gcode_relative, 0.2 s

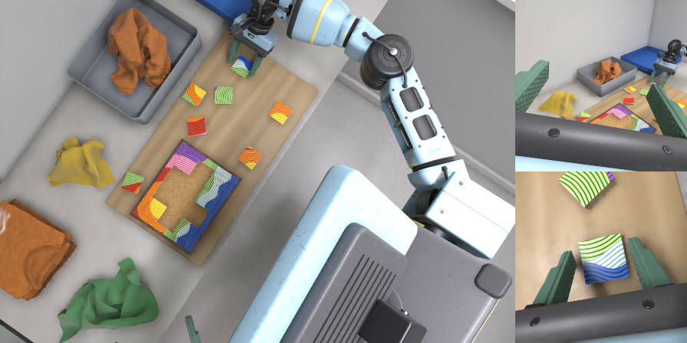R 654 -319 39, -1 59 -80, 100 1 0, 60. L 419 242 400, 79 -61 -7, -61 -75 -25, 110. Base. Camera 417 -47 993, 3 -6 -100, -82 -58 1

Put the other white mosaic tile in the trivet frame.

T1 G91 G1 X0.6 Y0.0 Z-2.3
